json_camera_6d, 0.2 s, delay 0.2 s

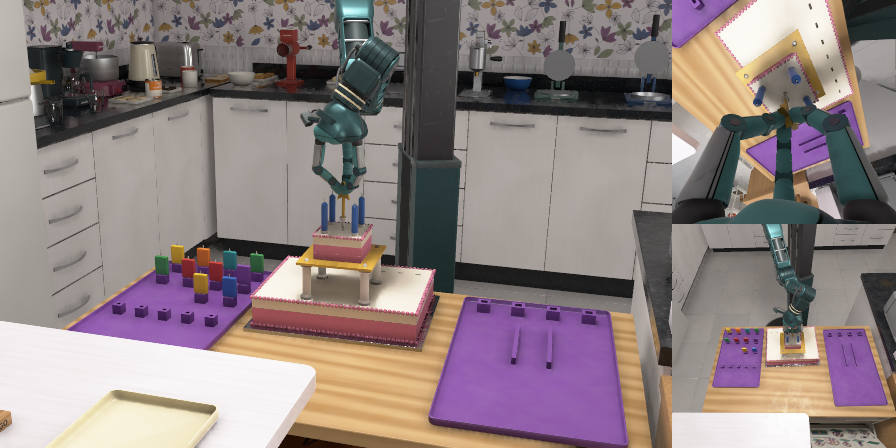R 13 -67 1517, 3 95 33, 97 -11 23, 2, tips 0 -7 148, 13 8 152, -6 3 148. Base. Camera 653, 1 -96 -29
{"arm": {"position": [0.013, -0.067, 1.517], "rotation": [-0.258, -0.307, 0.916, 0.966, -0.113, 0.234], "gripper": 0.002, "thumb": [0.000, -0.007, 0.148], "index": [0.013, 0.008, 0.152], "middle": [-0.006, 0.003, 0.148]}, "base": [0.000, 0.000, 0.000]}

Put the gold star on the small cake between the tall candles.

{"arm": {"position": [0.013, -0.057, 1.520], "rotation": [-0.261, -0.307, 0.915, 0.965, -0.114, 0.236], "gripper": 0.019, "thumb": [0.000, 0.009, 0.137], "index": [-0.019, -0.012, 0.126], "middle": [0.019, -0.010, 0.127]}, "base": [0.000, 0.000, 0.000]}
